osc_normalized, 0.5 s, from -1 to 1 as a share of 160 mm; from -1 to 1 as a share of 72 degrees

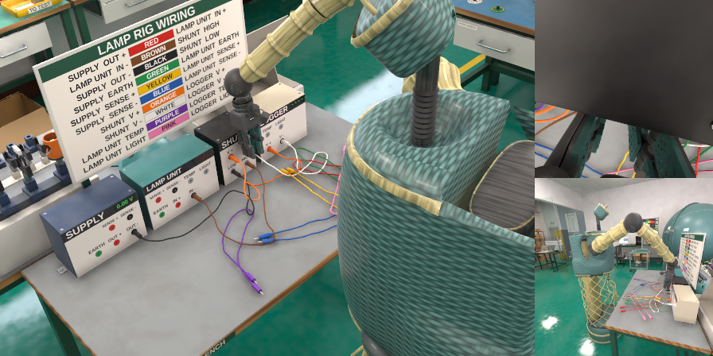R 740 -335 894, -13 2 -99, -20 -98 0, 24. Base. Camera -321 911 2064, 50 -61 -62, -81 -58 -8

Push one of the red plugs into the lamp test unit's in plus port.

[-0.087, -0.044, 0.135, 0.000, -0.006, 0.059, 0.57, 0.000, 0.000, 0.000]
